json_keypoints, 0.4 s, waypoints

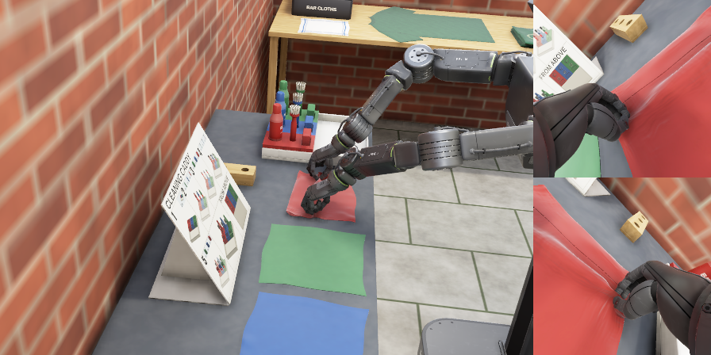R 643 -103 11, 1 0 -100, 100 -1 1, 2, tips 14 35 101, 19 47 104, 5 52 104, -8 34 51, -18 33 46. L 644 97 10, 1 0 -100, -100 0 -1, 0, tips 14 -40 97, 19 -47 102, 5 -50 100, -8 -34 53, -17 -33 48. Base. Camera 641 1632 996, 8 -86 -50, -99 -12 4
{"right": {"points": [641.5, -102.9, 131.0, 631.8, -102.9, 10.8, 654.0, -103.2, 11.1], "thumb": [14.3, 34.6, 100.9], "index": [18.7, 46.6, 103.6], "middle": [4.8, 52.2, 103.6], "ring": [-8.2, 33.8, 51.1], "little": [-17.5, 33.0, 45.8]}, "left": {"points": [643.0, 97.3, 129.6, 633.7, 97.2, 9.5, 653.7, 97.2, 9.6], "thumb": [14.4, -40.3, 97.3], "index": [18.8, -46.9, 102.1], "middle": [4.6, -49.6, 100.5], "ring": [-8.2, -33.9, 52.6], "little": [-17.4, -32.9, 47.5]}, "base": [0.0, 0.0, 0.000]}

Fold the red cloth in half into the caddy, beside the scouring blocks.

{"right": {"points": [641.9, -103.0, 131.3, 628.4, -103.0, 11.2, 657.7, -103.4, 11.5], "thumb": [13.1, 27.1, 103.6], "index": [19.7, 46.6, 104.6], "middle": [4.8, 51.2, 104.6], "ring": [-8.2, 34.8, 49.4], "little": [-17.7, 34.3, 44.8]}, "left": {"points": [643.1, 97.2, 130.9, 620.7, 97.2, 10.8, 666.8, 97.2, 11.0], "thumb": [13.2, -21.1, 104.7], "index": [19.9, -63.5, 105.2], "middle": [5.5, -58.2, 105.7], "ring": [-8.2, -35.0, 54.8], "little": [-17.3, -33.4, 49.8]}, "base": [0.0, -0.1, 0.000]}
